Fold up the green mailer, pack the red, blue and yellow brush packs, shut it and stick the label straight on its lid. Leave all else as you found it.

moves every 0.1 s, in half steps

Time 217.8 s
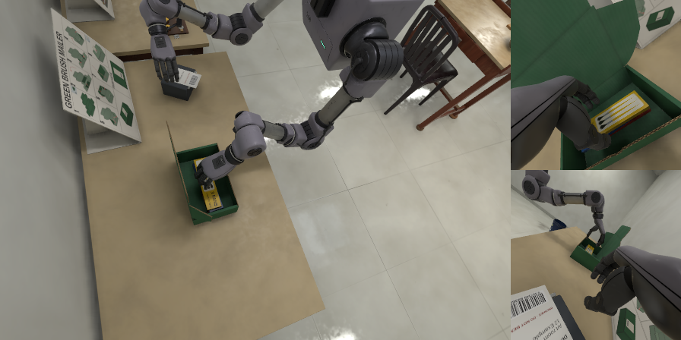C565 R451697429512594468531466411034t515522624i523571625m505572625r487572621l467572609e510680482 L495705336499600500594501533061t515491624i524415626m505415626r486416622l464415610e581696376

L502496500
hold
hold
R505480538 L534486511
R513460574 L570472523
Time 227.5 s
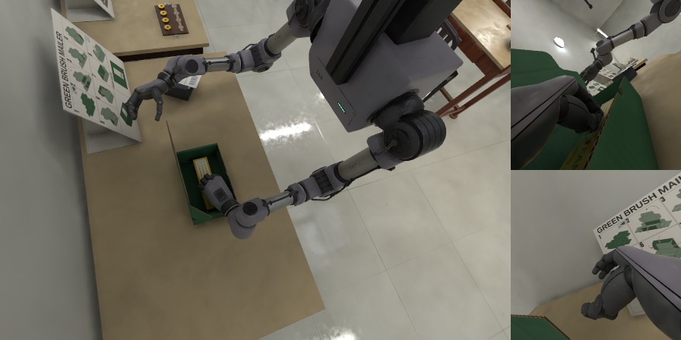C565 R436691377505531405401486491058t515510624i524583625m505583625r486584621l464584609e533688457 L492720334459576551546565440000t515452621i521447626m505450625r489449622l471448609e591696330

Lt503480489i498522491m500510496r500504500l501504500
R508504484 L500508502t503485492i498518493m500508497
R521514458 L500512502t502490495i499516494m500507498
R539520447500500504500 L502518500t502494498i499512495m500504498
R555516461498496512500 L504520500t501499500i499510496m500503499
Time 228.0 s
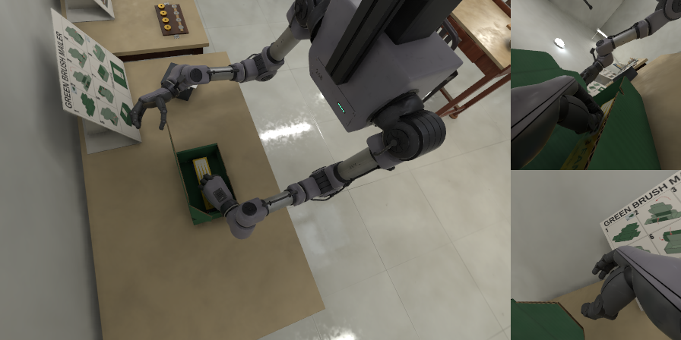C565 R441694369504531405402484490058t515510624i524583625m505583625r486584621l464584609e538692449 L492720334459575552545566440000t515452621i521446627m505450625r489453622l472452609e591696330

R568510485494492520500 L504522502t501500501i499510497
R576508501493488526500
R582512502494484524500 L504522504
R580516490498480518500
R566514475502478504500t500497500 L504522504500500496500
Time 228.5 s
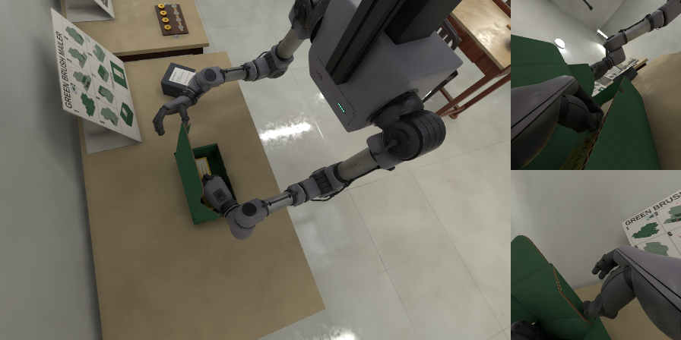C565 R461696367511530405409465479054t515515624i524583625m505583625r486584621l464584609e549692455 L492721334459575552545566440000t515451622i521445627m505449626r489453622l472452609e591696330

R547508457510478486500t500495500
R531500447514484476500t500499500i500496500m500497500r500496500l501497500
R519492448512492476500t500505500i500497500m500499500
R513488454508496484500t501515499i499493500m500497500r501494500l501495500
R509488460504498490500t503527495i499488499m500494499
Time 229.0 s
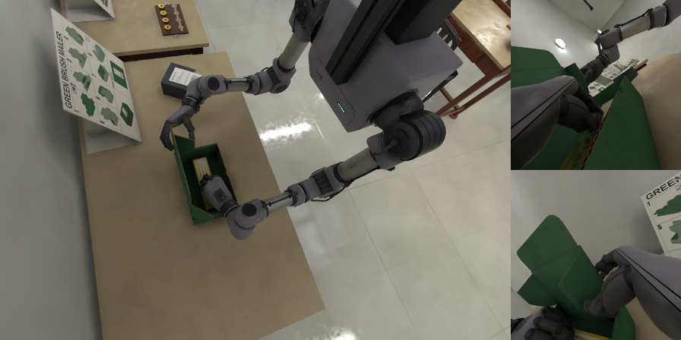C565 R467696354526534410407483467044t514521624i523579625m505581625r486579621l465579609e552696440 L492721334459575552545567441000t515451622i521445627m505449626r489453622l472452609e591696329

R505490468502500494500t504535489i499482497m500491498
R505492472502500496500t503526491
R504492476t502519493i498481495m500490498r500498500l501497500
R504492478500500498500t501509497i498481495m500490499r501494500l501494500
R502494482t501507499i499483496m500491499r501491500l502492500
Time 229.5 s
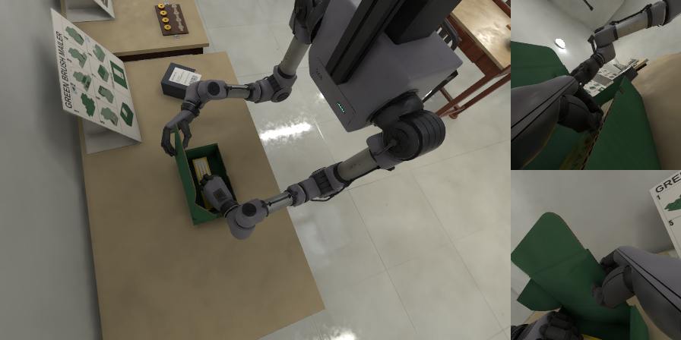C565 R467694348527534410407487467003t515547617i522564623m505566622r487573621l466574609e553697429 L491721334459575552545566441000t515451622i521445627m505449626r489453622l472452609e591696329

R502494482m500494500r501490500l502491500
R502496482r501492500l502492500
R504496482t502505499i499492498m500498500r501494500l501494500
R504496484t503514494i499487496m500496499
R502494484t504516493i499486496 L508524506
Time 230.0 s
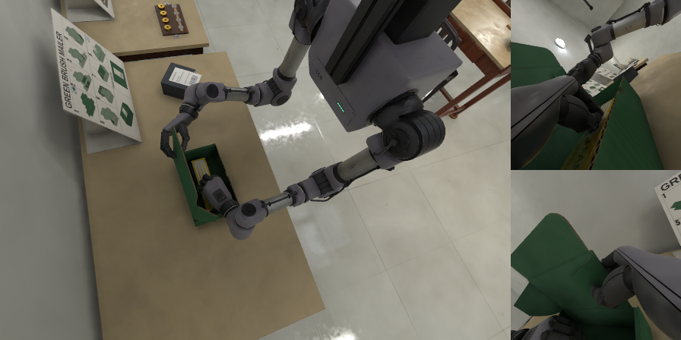C565 R467693345527534410407487467003t514544620i522562624m505563623r488563622l468564609e552697424 L491721334458575552545566441000t515451622i521445627m505449626r489453622l472452609e591696329

R502494484t504518492i499484495m500494499r500496499l500498500
R500494484i499483494m500494498r500495498
R500494488t505519491m500493497
Ri499483494m500493497r500496499
R504494494t505519492r500497499l500498500 L506524506
hold
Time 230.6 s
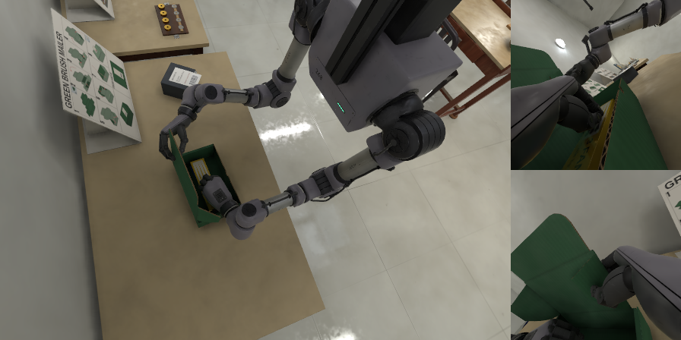C565 R466692343527534410407487467002t513544621i522561624m505562624r488562621l469563609e552697422 L491721334458575552545567441000t515451622i521445627m505449626r489453622l472452609e591696329

Rt505517493i499485494l500498500
Rt505514494i499486495m500494498l500498500
Rt505512495i499487495m500495498r500498499l499498499
Rt505510496i499488496l499497499
Rt505509497i499489496l499498500
R502496502t503505498i500494498m500498499r500499500l500499500
R498496510500500500500t500501500i500501500m500501500r500500501l500500501
R494498520t499500499r500501500l500501500
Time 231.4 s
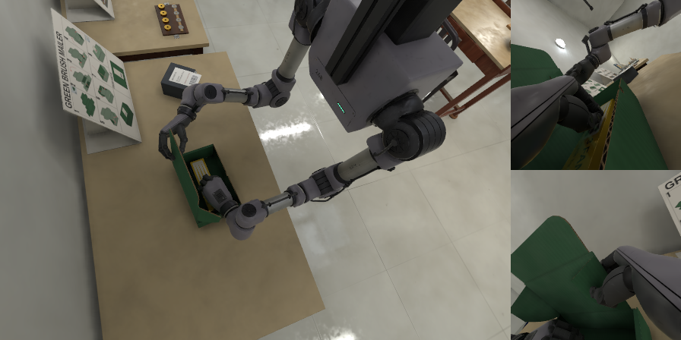C565 R465692343527534410407487467006t513542622i522562625m505563624r488562622l469563610e551696422 L491721334458575552545567441000t515451622i521445627m505449626r489453622l472452609e591696329

R491500532i500501500m500501500r500501500l500501500
R489502540t500500499i500501500m500501500r500502499l500502500
R489500546m500501500
R485498556t501495501i500504500m500505500r500505500l499506500
R481496566t501484502i501509500m500510500r499508500l498507500
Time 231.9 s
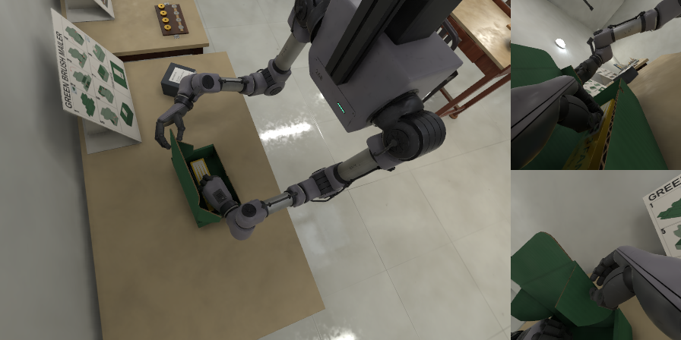C565 R461691355527534410407487467015t513538622i522567625m505567624r487567621l468568610e546696436 L491721334458575552545567441000t515451622i521445627m505449626r489453622l472452609e591696329

R475492574t501480503i501513500m500513501r499510500l498509500
R472488583t501482502i501512500m500512501r499511500l498510500
R475490570t501488501l498508499
R489496536i500502500m500502500
R500500508i500499500m500499500
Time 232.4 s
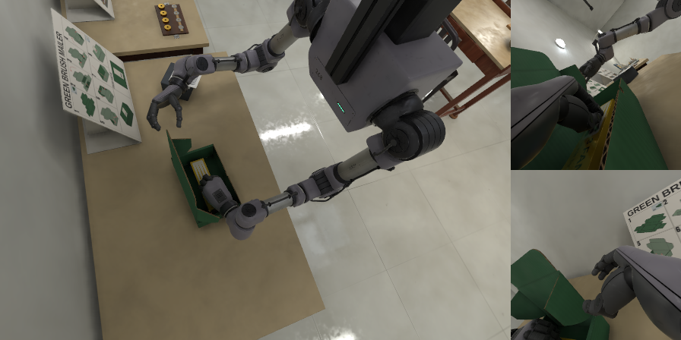C565 R456689369527534410407487467050t515516624i524580625m505581625r486580621l465580609e538689458 L491721334458575552545567441000t515451622i521445627m505449626r489453622l472452609e591696329

hold
Rt500499500
hold
hold
R506502504
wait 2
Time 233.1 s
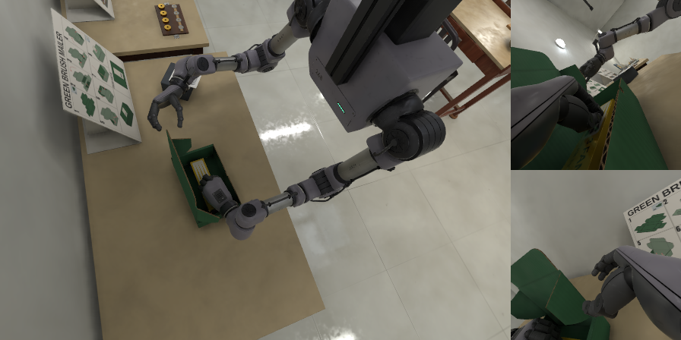C565 R456689369527534410407487467050t515515624i523579625m505580625r486580621l465580609e539689459 L491721334458575552545567441000t515451622i521445627m505449626r489453622l472452609e591696329

hold
Rt500503500i500497500m500497500r500497500l501495500 L510510508498496494500
Rt500505500i500495500m500495500r500495500l501494500 L516496508498490494500
Rm500495500l501494500 L518482508500486494500
Rt500504500i500495500m500495500r500495500l501494500 L518472504500486496500t501501500i499507497m500501498r500496500l499496500
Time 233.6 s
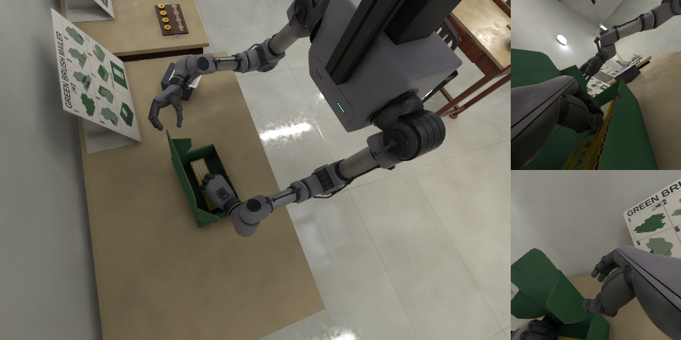C565 R457689370527534410407487467042t515519624i523575625m505575625r487575621l466574609e538689459 L494719335457576549551565443000t515455623i521447626m505451625r489453622l472452609e595696333

Rt500504500i500496500m500495500r500495500l501494500 L518462494500492498500t500498499m500500499
R502502498500500502500t500504500i500496500m500495500r500495500l501495500 L524456484500496500500t501495498i499508497m500501499
R522504496502496514500t500504500i500496500m500495500r500496500l501495500 L530454477t501493498i499509497m500502499
R544506491503490526500t500505500i500496500m500495500r500496500l501496500 L538456477t501493497i499510496m500503498
R554506491503486534500t500505500i500496500m500495500r500496500l501496500 L554460491t501492497i499511496
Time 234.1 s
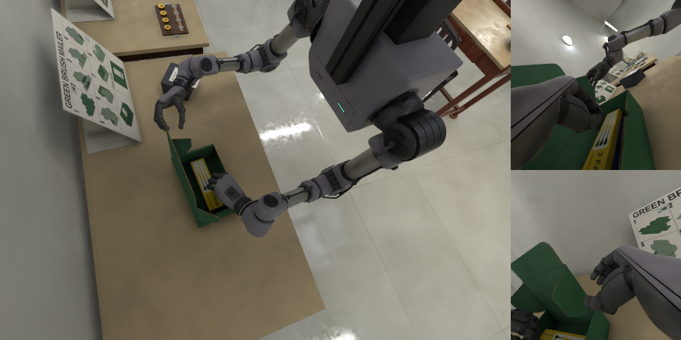C565 R461690369526538411409479464029t515524625i522568625m505567625r487568621l468566609e541690459 L500708331456577547553564445000t515454622i521447626m505450625r489449622l471448609e602697332

R556506491503486534500t500505500i500496500m500495500r500496500l501496500 L572464505t501500500i499506498m500501499
R556504491503486534500t500505500i500496500m500495500r500496500l501496500 L582468514t500502501i500505499m500499500
R556506491501486534500t500505500i500496500m500495500r500496500l501496500 L582470514t500502500i500505498m500500501
R556506489501484534500t500505500i500496500m500495500r500496500l501496500 L582470514t500502500m500501500
R556504489503484534500t500505500i500496500m500495500r500496500l501496500 L578470510502498498500i500503499m500500499
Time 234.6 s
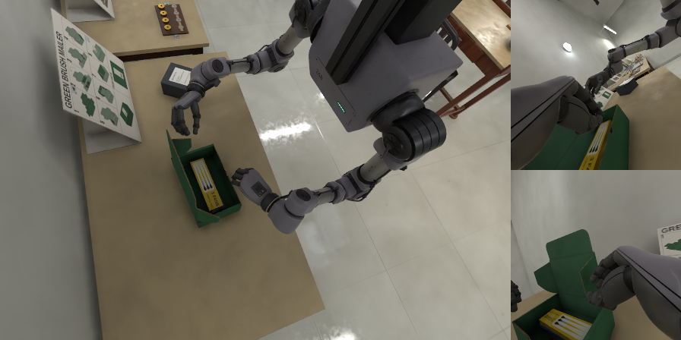C565 R475691367524548415426453453014t515532625i522562625m505559625r488562621l469559609e550690461 L520699333456577546553564445000t515456623i521447626m505450626r489449622l471448609e623696329

R554506489503486534500t500505500i500495500m500495500r500496500l501496500 L556474487512492494500t499509501i500495501m500491501r499492501l498492502
R554506489503486534500t500505500i500495500m500495500r500496500l501496500 L531478459522484490500t499524502i502483501m500474503r498479501l496481502
R554506487503484534500t500505500i500495500m500495500r500496500l501496500 L515482440528478487500t499531502i503472500m500473502r497469500l494472500
R554504489503484534500t500505500i500495500m500496500r500496500l501497500 L507484436528476487500t500525500i503473499m500477498r498478499
R554504493503486534500t500505500i500495500r500495500 L501488438528476485500i501485499m500488498r499488499
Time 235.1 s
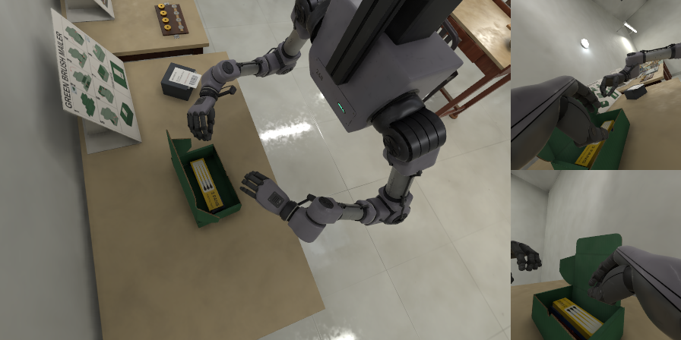C565 R489693364518557420450435443000t515540625i521555625m505552626r488556621l471553609e559691461 L529692323455572553566567465049t514485625i523421627m505422627r486420623l465421610e644685304

R556506493503486534500t500505498i500498499m500498499r500495500 L495488436528476485500r500496499l499495499
R554506489501486532500t502516494i499492497m500495498 L491490434526476487500i500500499
R554506489501484534500t502519492i499491496m500494497 L485490432526474487500t501500500i500501499
R556506491503484534500t501509497i500495498m500497498 L483492434528474485500
R556506491503486534500t501502499i500498499m500499499 L479492438528476487500
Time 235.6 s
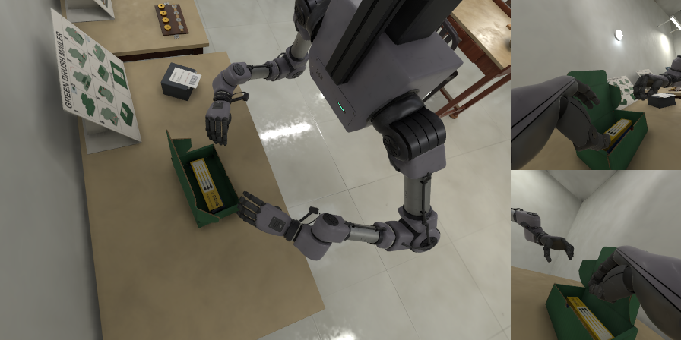C565 R503695361509563423480425437000t515544624i521553625m505550625r489551621l471552609e569692457 L526689307452564560579561497059t515490624i524417625m505416626r486416622l464416609e649672283

R556506491503486534500 L473496439526476487500
R552506491503486530500t501503499 L471498439526476487500
R532504495502490520500 L467500441526476485500
R510502496 L463502443526476485500
R484510478 L459504449526476487500
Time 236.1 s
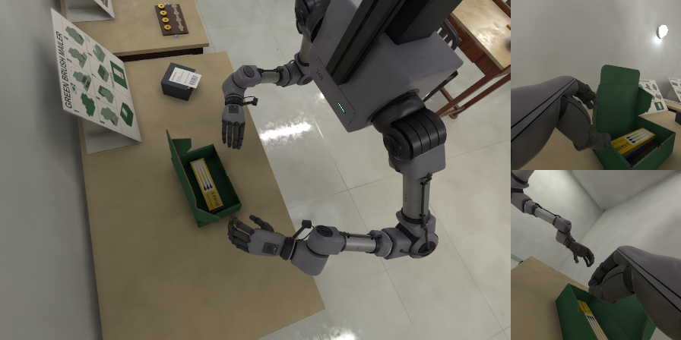C565 R513696360502565424502424435000t515543624i521553625m505551625r489551621l471552609e579692451 L518688291447556564583548527058t515490624i524417625m505416626r486416622l464416609e644673280

R469518457 L457506451528476487500
R465522441 L457510451526476485500
R465522441 L455512457524476486500
R463522445 L453516465526476485500
R463522447 L453518471526476487500
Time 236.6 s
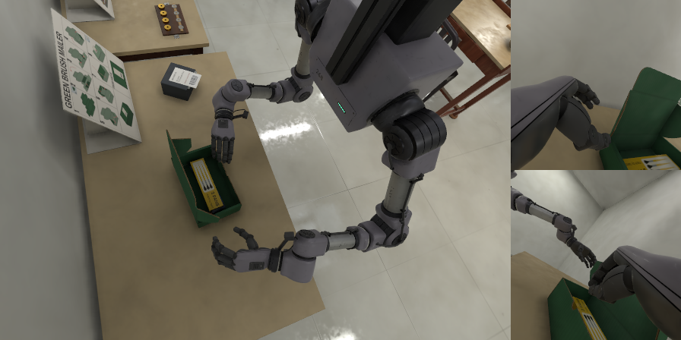C565 R505701346503565424502424435000t515543624i521553625m505551625r489551621l471552609e574696429 L506690280440547564580528554058t515490624i524417625m505416626r486416622l464416609e632684289

R463522445 L470512483516484492500
R465524447 L490504494
R473530461
R478540478
R480546490
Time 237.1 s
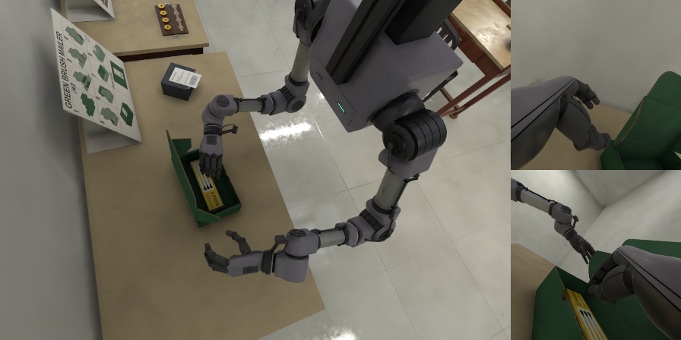C565 R497709335503565424502424435000t515543624i521553625m505551625r489551621l471552609e566696418 L503692277437545563576521561058t515490624i524417625m505416626r486416622l464416609e626688293

R482546492
R490530494
hold
hold
hold
